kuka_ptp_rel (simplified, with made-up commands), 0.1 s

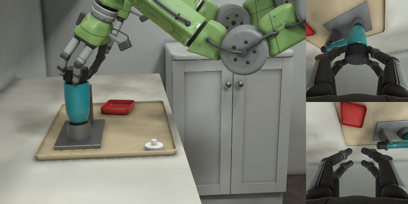R joints 4 -11 68 73 134 130 41, 577 -231 206, 44 -1 -90, 3 100 0, 21, tips 18 -19 146, 18 18 147, -18 18 147, -18 -18 147. L joints -17 12 34 81 142 121 42, 625 18 177, 45 -20 -87, 41 91 0, 43, tips 19 29 146, 18 -30 146, -18 -30 146, -18 29 146. Torso joints 708. Base. Camera 492 1083 384, -4 -96 -26, -100 5 -2

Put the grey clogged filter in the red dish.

R: GRIP(21.0)
L: PTP_REL {A1 -2.59, A2 0.75, A3 -0.47, A4 -0.62, A5 -6.21, A6 0.87, A7 8.68}
L: GRIP(27.6)
